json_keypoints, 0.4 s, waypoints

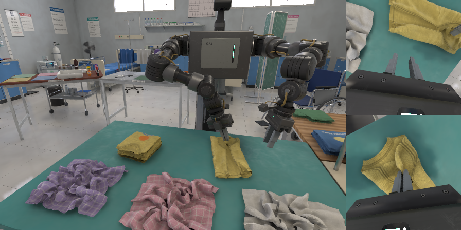R 464 9 820, 0 39 -92, 47 81 34, 3. L 636 131 901, 0 -21 -98, -100 0 0, 31. Base. Camera 1311 -198 1277, -93 -6 -37, -6 100 0
{"right": {"points": [463.6, -37.0, 930.4, 458.4, -0.1, 815.7, 469.3, 18.9, 823.7]}, "left": {"points": [635.9, 156.2, 1018.7, 610.5, 130.8, 901.4, 661.1, 130.6, 901.4]}, "base": [0.0, 0.0, 0.000]}

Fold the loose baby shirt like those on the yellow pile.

{"right": {"points": [466.2, -33.8, 921.9, 461.2, 9.8, 809.7, 470.8, 26.0, 817.4]}, "left": {"points": [636.0, 156.1, 1018.6, 610.6, 130.7, 901.3, 661.2, 130.6, 901.4]}}
